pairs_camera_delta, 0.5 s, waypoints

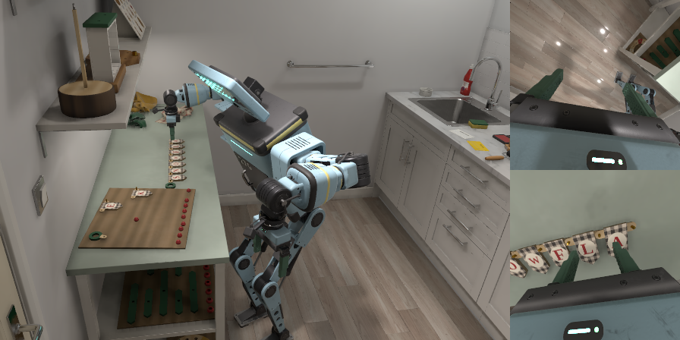R -442 -187 2279, -3 88 47, -15 -47 87, 63. L 40 247 1170, -4 88 46, -55 -41 73, 110. Base. Camera 977, 4 -88 -47

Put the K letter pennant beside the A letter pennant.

R: position x=-21 y=+89 z=-172 rotation rx=+0.0 ry=+2.1 rz=+1.2 | L: position x=+0 y=+1 z=+0 rotation rx=+0.1 ry=+0.0 rz=-0.1 | base forward=+0 left=+0 turn_left=+0.0
